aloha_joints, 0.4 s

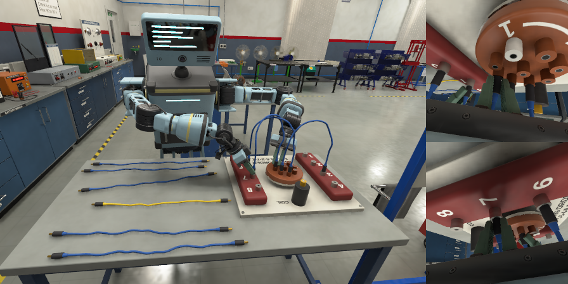R joints 113 -12 -100 65 95 -43 -3, 498 258 99, 12 60 -79, -98 20 0, 14. L joints 120 90 -106 115 103 -47 -27, 465 391 103, 44 -44 -78, 71 71 0, 14. Torso joints 440. Base. Camera 1221 -75 604, -88 19 -44, 20 98 3
[2.102, 1.566, -1.856, 2.005, 1.792, -0.812, -0.472, 0.13, 1.967, -0.204, -1.742, 1.142, 1.666, -0.758, -0.045, 0.13, 0.440, 0.000, 0.000, 0.000]

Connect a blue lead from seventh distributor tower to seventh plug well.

[2.100, 1.566, -1.855, 2.004, 1.794, -0.812, -0.473, 0.22, 1.963, -0.200, -1.743, 1.145, 1.662, -0.749, -0.044, 0.22, 0.441, 0.000, 0.000, 0.000]
